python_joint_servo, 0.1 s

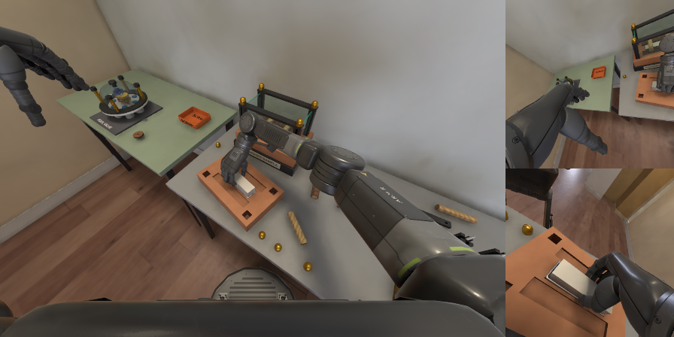R joints 68 -2 -77 43 102 -87 -97, 462 61 87, 0 -1 -100, -73 68 -1, 33, tips 16 18 125, 21 66 126, 4 65 125, -12 64 122, -28 62 109. L joints 87 73 -39 116 86 -106 37, 372 359 472, 0 0 -100, -100 0 0, 96, tips 15 12 123, 21 -106 124, 4 -106 125, -13 -107 122, -28 -104 102. Torso joints 364. Base. Head 0 51. Camera 70 3 650, 62 0 -79, 0 -100 0
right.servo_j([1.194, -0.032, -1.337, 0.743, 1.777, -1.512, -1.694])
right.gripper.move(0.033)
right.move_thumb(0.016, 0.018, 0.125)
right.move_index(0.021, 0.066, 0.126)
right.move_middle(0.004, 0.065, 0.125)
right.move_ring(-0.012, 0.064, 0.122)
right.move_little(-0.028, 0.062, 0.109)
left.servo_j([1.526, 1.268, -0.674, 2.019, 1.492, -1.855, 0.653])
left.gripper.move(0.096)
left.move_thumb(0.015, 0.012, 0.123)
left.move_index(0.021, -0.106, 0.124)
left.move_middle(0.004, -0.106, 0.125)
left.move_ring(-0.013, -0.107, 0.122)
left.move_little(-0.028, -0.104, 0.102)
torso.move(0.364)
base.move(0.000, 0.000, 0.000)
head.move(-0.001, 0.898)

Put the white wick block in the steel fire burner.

right.servo_j([1.198, -0.037, -1.376, 0.725, 1.807, -1.490, -1.713])
right.gripper.move(0.018)
right.move_thumb(0.015, 0.036, 0.121)
right.move_index(0.021, 0.058, 0.123)
right.move_middle(0.005, 0.060, 0.123)
right.move_ring(-0.012, 0.060, 0.121)
left.servo_j([1.525, 1.269, -0.674, 2.021, 1.493, -1.854, 0.654])
head.move(0.000, 0.897)
